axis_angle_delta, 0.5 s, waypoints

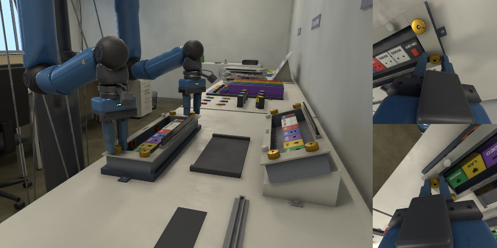R 347 -281 872, 0 0 -100, 44 90 0, 24. L 387 144 872, 0 0 -100, 47 88 0, 38. Base. Camera 751 -838 1118, -35 90 -27, 93 37 2

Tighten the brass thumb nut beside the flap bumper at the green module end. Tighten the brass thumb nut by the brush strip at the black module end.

right position: 0.0 0.0 0.0; rotation: 0.01 -0.02 -1.00 12.2; gripper: 1.9
left position: 0.0 0.0 -0.1; rotation: 0.00 0.00 -1.00 9.2; gripper: 2.0
base: 0.0 0.0 0.0
